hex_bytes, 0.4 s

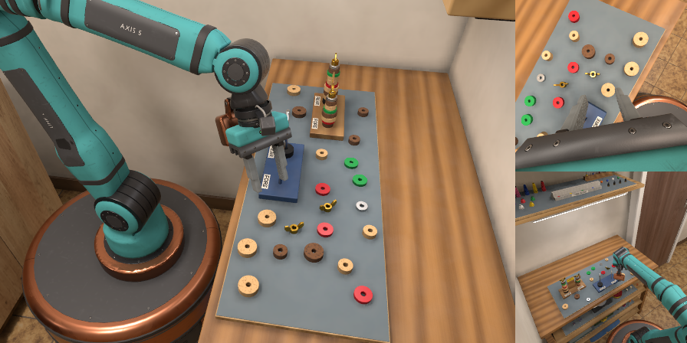R 25 595 575, 23 91 -35, -85 1 -52, 50. Camera 712, 0 71 71, 100 0 0

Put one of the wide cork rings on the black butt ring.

76D8299A180F8027DD8C0
